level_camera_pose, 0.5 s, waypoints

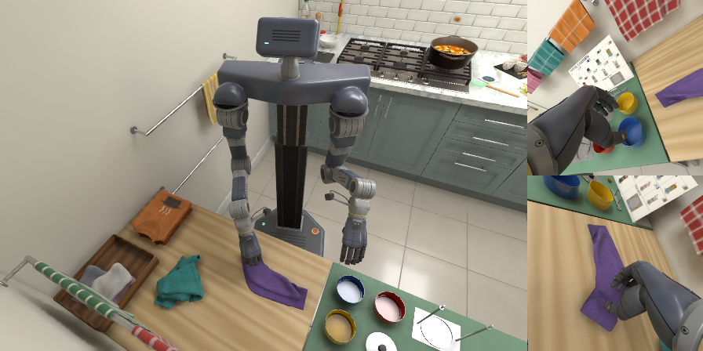R -95 1044 486, -4 100 9, 33 10 -94, 29, tips 15 25 124, 21 69 126, 4 69 125, -13 69 121, -27 71 109. L 234 896 417, -6 98 -17, 27 18 95, 47, tips 15 -16 125, 21 -78 125, 4 -78 125, -13 -78 122, -28 -80 109. Base. Camera 1899, -4 75 66, 100 6 0
R476761372496600509533510406029t500500500i500500500m500500500r500500500l500500500 L558724354494598483527518595047t500500500i500500500m500500500r500500500l500500500 B500500500

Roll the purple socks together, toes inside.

R471764380508596472525471408029m501500500 Lt500501500r500501499l499501500
